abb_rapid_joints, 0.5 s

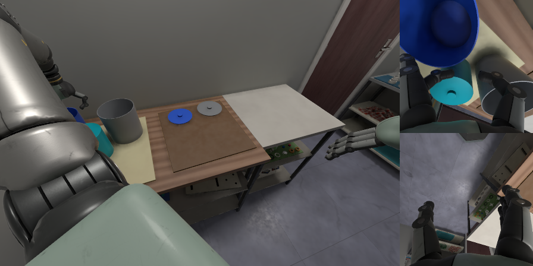R joints 135 20 -124 94 -71 41 68, 544 -126 303, 0 0 -100, 0 100 0, 126, tips 0 -75 145, 23 74 147, 0 74 147, -23 74 147. L joints -10 124 -68 64 -16 59 -89, 182 861 193, 0 0 -100, 100 4 0, 42, tips 0 31 129, 23 -98 133, 0 -29 130, -23 -103 129. Torso joints 720. Base. Head 40 45. Camera 116 57 629, 54 45 -71, 64 -77 0
T_ROB_R: MoveAbsJ [135.4,19.5,-123.9,94.0,-71.3,40.9,68.4], vmax, fine, tool0;
T_ROB_R: g_MoveTo 126.1;
T_ROB_R: Set_thumb [0.0,-75.3,145.1];
T_ROB_R: Set_index [23.0,73.7,146.7];
T_ROB_R: Set_middle [0.0,73.7,146.7];
T_ROB_R: Set_ring [-23.0,73.7,146.7];
T_ROB_L: MoveAbsJ [-10.1,123.9,-68.2,63.6,-15.8,59.0,-89.4], vmax, fine, tool0;
T_ROB_L: g_MoveTo 41.7;
T_ROB_L: Set_thumb [0.0,30.5,128.6];
T_ROB_L: Set_index [23.0,-97.8,133.3];
T_ROB_L: Set_middle [0.0,-28.9,130.4];
T_ROB_L: Set_ring [-23.0,-102.6,129.0];
Set_torso [720.3];
Set_base [0.0,0.0,0.0];
Set_head [40.1,45.1];

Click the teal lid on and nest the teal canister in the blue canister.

T_ROB_R: MoveAbsJ [135.3,19.3,-123.9,93.8,-71.3,41.0,68.5], vmax, fine, tool0;
T_ROB_R: Set_index [23.0,73.6,146.8];
T_ROB_R: Set_middle [0.0,73.6,146.8];
T_ROB_R: Set_ring [-23.0,73.6,146.8];
T_ROB_L: MoveAbsJ [2.0,136.8,-74.7,92.3,-17.4,44.8,-86.1], vmax, fine, tool0;
T_ROB_L: g_MoveTo 41.1;
T_ROB_L: Set_thumb [0.0,30.6,128.8];
T_ROB_L: Set_index [23.0,-102.4,128.6];
T_ROB_L: Set_middle [0.0,-29.5,130.2];
T_ROB_L: Set_ring [-23.0,-102.6,129.7];
Set_base [0.0,-0.1,0.0];
Set_head [39.9,45.1];
